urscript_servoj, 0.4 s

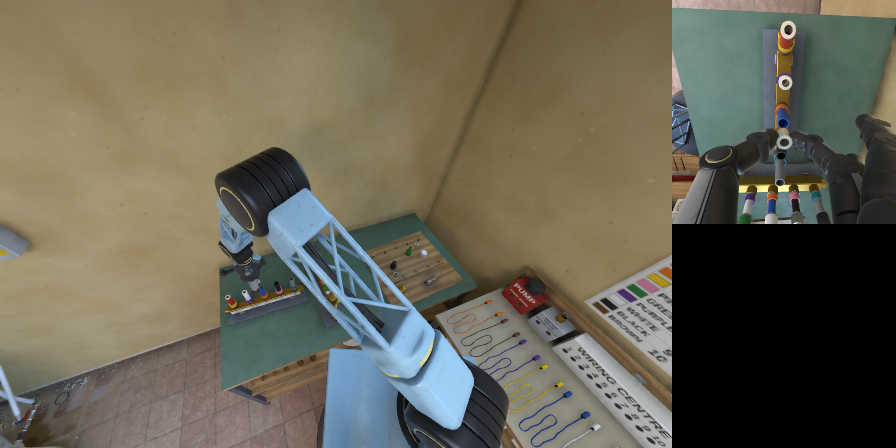R joints -54 52 0 96 -3 30 35, 479 574 225, 4 1 -100, 93 37 4, 11, tips 0 -18 176, 30 100 173, 0 16 177, -30 100 174. Torso joints 732. Base. Head 3 47. Camera 21 209 1103, 68 4 -73, 5 -100 0
servoj([-0.9478, 0.8998, 0.0029, 1.6779, -0.0531, 0.5320, 0.6175])
rq_move(236)
set_thumb([0.000, -0.018, 0.176])
set_index([0.030, 0.100, 0.173])
set_middle([0.000, 0.016, 0.177])
set_ring([-0.030, 0.100, 0.174])
set_torso([0.732])
set_base([0.000, 0.000, 0.0000])
set_head([0.0537, 0.8203])

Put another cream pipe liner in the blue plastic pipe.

servoj([-0.9470, 0.9172, 0.0033, 1.6777, -0.0529, 0.5049, 0.6172])
rq_move(255)
set_thumb([0.000, -0.014, 0.174])
set_middle([0.000, 0.009, 0.175])
set_base([0.000, 0.000, 0.0003])
